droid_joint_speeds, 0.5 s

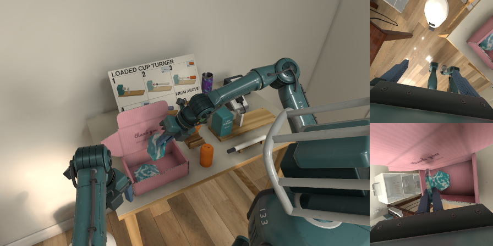R joints 137 27 -119 104 -76 48 102, 515 -32 169, 53 32 -78, -31 -79 -54, 7. L joints 135 45 -115 93 121 -98 43, 448 250 173, 0 0 -100, 0 -100 0, 110. Torso joints 247. Base. Camera 108 414 756, 44 -63 -64, -82 -57 0

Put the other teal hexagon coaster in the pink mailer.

[-0.03, -0.10, -0.03, -0.05, -0.08, -0.08, 0.23, 1.00, 0.00, 0.00, 0.00, 0.00, 0.00, 0.00, 0.00, 0.00, -0.001, 0.000, 0.000, 0.000]
